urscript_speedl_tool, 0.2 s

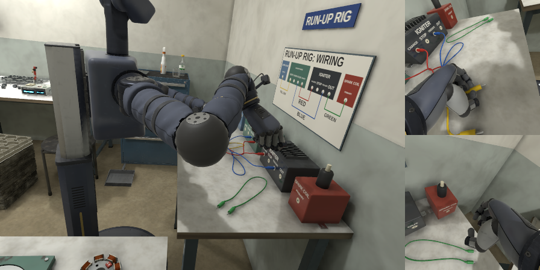R 222 275 615, 20 97 15, 61 0 -80, 11, tips 17 28 106, 17 66 107, 6 43 74, -10 40 66, -21 39 59. L 67 496 996, -27 93 -23, -63 0 77, 0, tips 18 -34 106, 19 -56 108, 6 -44 72, -10 -40 64, -21 -39 57. Base. Camera 494, 4 38 92, 99 -11 0

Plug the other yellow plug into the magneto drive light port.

speedl(in_tool([0.000, 0.000, 0.000, 0.00, 0.00, 0.00]), a=5) # right
rq_move(225) # right
set_thumb([0.000, 0.000, 0.000]) # right
set_index([0.000, 0.000, 0.000]) # right
set_middle([0.000, 0.000, 0.000]) # right
set_ring([0.000, 0.000, 0.000]) # right
set_little([0.000, 0.000, 0.000]) # right
speedl(in_tool([0.010, 0.000, -0.028, 0.00, 0.00, 0.00]), a=5) # left
rq_move(255) # left
set_thumb([0.003, -0.018, -0.004]) # left
set_index([0.001, 0.011, -0.004]) # left
set_middle([0.000, -0.001, -0.009]) # left
set_ring([0.000, 0.000, -0.009]) # left
set_little([0.000, -0.005, -0.009]) # left
set_base([0.000, 0.000, 0.00])
